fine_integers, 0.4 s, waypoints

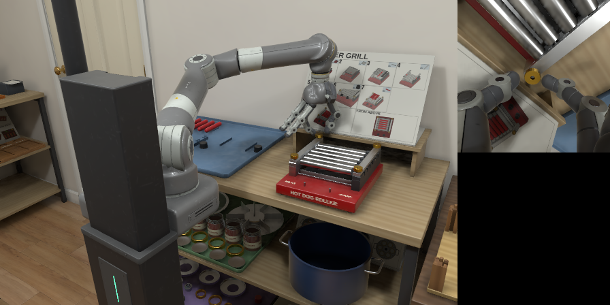R 641 -151 134, 6 0 -100, -74 68 -4, 30, tips 0 -32 177, 30 123 158, 0 21 176, -30 123 159. Base. Camera -592 -726 620, 72 58 -39, 61 -79 -5
64084,-15107,13374,-12449,28276,-294,3004,0,-3197,17687,3034,12310,15848,0,2136,17612,-3034,12305,15852,0,0,0

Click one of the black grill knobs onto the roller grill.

61664,-15196,16012,-18613,25178,-24,3632,0,-3110,17590,3034,12565,15589,0,2784,17764,-3034,12518,15649,-7,-2,2
